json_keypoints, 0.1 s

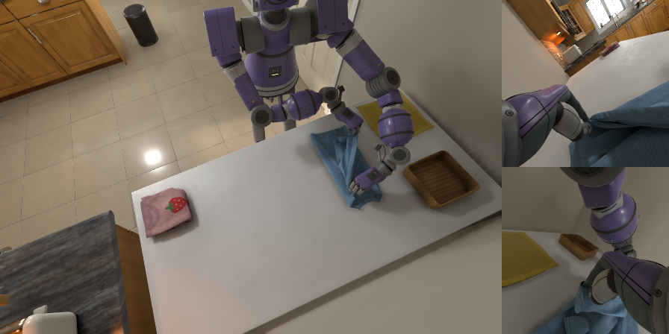R 282 319 887, 12 27 -96, 79 56 26, 0, tips 4 55 117, 20 36 116, 6 46 63, -11 43 56. L 540 239 840, 13 -28 -95, -37 88 -31, 0, tips 16 -40 123, 17 -56 125, 7 -45 63, -10 -43 56. Base. Camera 888 -149 1833, -47 -2 -88, 13 99 -9
{"right": {"points": [267.4, 286.6, 1001.5, 274.1, 313.2, 884.2, 289.9, 324.3, 889.4], "thumb": [4.2, 55.1, 116.5], "index": [19.8, 36.4, 116.4], "middle": [6.4, 46.3, 62.6], "ring": [-10.5, 43.3, 56.2]}, "left": {"points": [524.4, 272.5, 954.5, 536.5, 247.6, 837.3, 543.8, 230.0, 843.5], "thumb": [15.7, -40.5, 122.8], "index": [16.6, -55.6, 124.5], "middle": [6.9, -45.0, 63.1], "ring": [-10.0, -43.4, 55.6]}, "base": [0.0, 0.0, 0.000]}

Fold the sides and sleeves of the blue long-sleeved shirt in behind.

{"right": {"points": [264.5, 290.1, 999.1, 276.6, 319.3, 882.9, 291.1, 331.6, 889.2], "thumb": [18.4, 73.3, 106.8], "index": [22.6, 25.4, 108.7], "middle": [6.4, 44.8, 63.4], "ring": [-10.8, 42.6, 56.2]}, "left": {"points": [524.6, 272.1, 953.8, 536.7, 247.2, 836.6, 544.1, 229.7, 842.8], "thumb": [19.8, -72.4, 105.6], "index": [22.5, -24.5, 106.1], "middle": [6.9, -45.1, 63.1], "ring": [-10.0, -43.5, 55.6]}}
